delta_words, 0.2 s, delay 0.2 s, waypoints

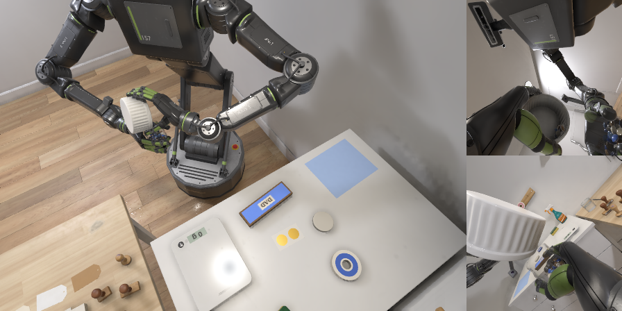R -257 658 503, 100 -1 9, 9 1 -100, 36, tips 16 28 123, 21 94 127, 5 62 125, -12 76 121, -27 95 107. L -301 557 495, -95 29 -9, 26 62 -74, 96, tips 15 9 123, 21 -112 120, 5 -110 125, -12 -107 122, -28 -103 103. Camera 799, -4 85 52, 100 5 0

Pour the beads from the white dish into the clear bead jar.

R up 1 tipleft 1 close 15t498513497i501498501m500494498r500499500l500502500 L right 6 away 6 tipnear 5 tipleft 8 close 7t495468501i500526506m500520502r500512502l500499500
